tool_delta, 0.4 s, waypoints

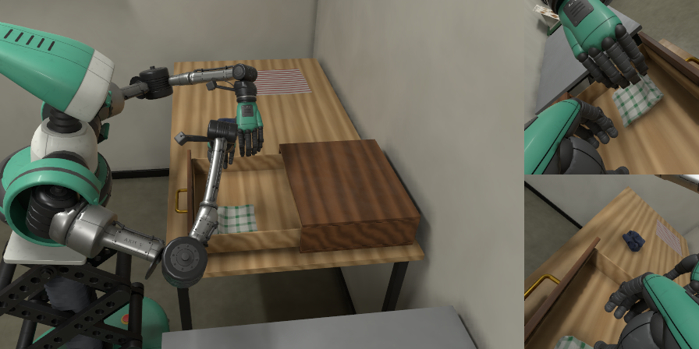R -110 796 1092, 0 100 0, -13 0 99, 37, tips 15 21 125, 21 73 126, 4 73 125, -12 74 121, -28 76 109. L -38 796 1219, 0 100 1, -13 -1 99, 37, tips 14 -21 124, 21 -73 125, 4 -73 125, -13 -74 122, -28 -75 109. Base. Camera 967, 1 59 81, 100 -2 0

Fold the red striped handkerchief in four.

R500501500500500500499t500500500i500500500m500500500r500500500l500500500 L500501500500500500501t500500500i500500500m500500500r500501500l500500500 B510566505
